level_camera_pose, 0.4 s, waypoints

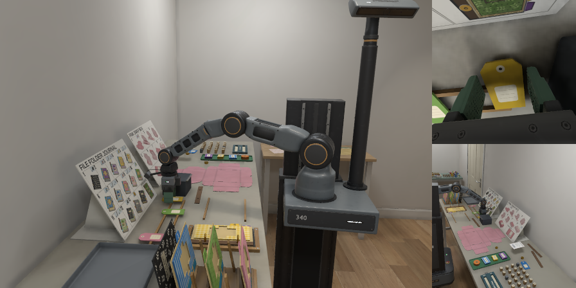R -197 560 1394, 1 100 0, 3 0 100, 61. Base. Camera 581, 0 22 97, 100 -1 0
R451640598501600500503500600061 B500500500

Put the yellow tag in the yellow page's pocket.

R451640598501600500503500600041
